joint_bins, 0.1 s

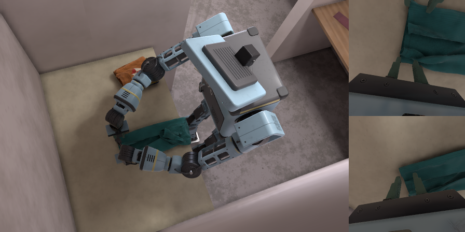R joints 69 3 -69 47 63 -76 -50, 552 -35 52, 0 16 -99, -100 1 0, 32. L joints 58 6 -44 55 42 -88 -59, 547 91 49, 0 -13 -99, -100 0 0, 32. Torso joints 511. Base. Camera 590 474 1670, -21 -31 -93, -94 32 11

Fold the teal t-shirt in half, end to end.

127 126 128 123 127 131 125 74 127 127 128 124 127 132 126 74 128 128 128 128
